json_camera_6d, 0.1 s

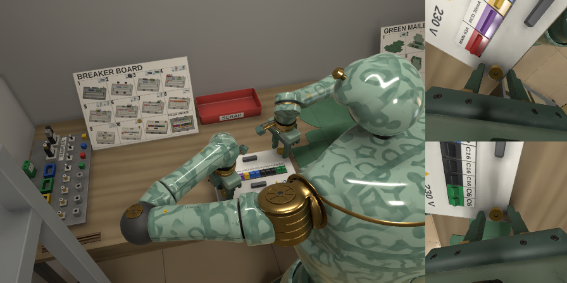R 235 29 1139, 5 66 75, -53 -61 58, 44. L 38 158 1034, 4 67 74, 54 61 -58, 44. Base. Camera 1761, -5 -67 -74
{"right": {"position": [0.235, 0.029, 1.139], "rotation": [-0.844, 0.429, -0.323, -0.534, -0.613, 0.583], "gripper": 0.044}, "left": {"position": [0.038, 0.158, 1.034], "rotation": [0.843, -0.423, 0.332, 0.536, 0.610, -0.583], "gripper": 0.044}, "base": [0.000, 0.000, 0.000]}

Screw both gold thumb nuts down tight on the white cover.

{"right": {"position": [0.234, 0.021, 1.129], "rotation": [-0.844, 0.429, -0.323, -0.534, -0.613, 0.583], "gripper": 0.044}, "left": {"position": [0.037, 0.149, 1.025], "rotation": [0.843, -0.423, 0.332, 0.536, 0.611, -0.583], "gripper": 0.044}, "base": [0.000, 0.000, 0.000]}
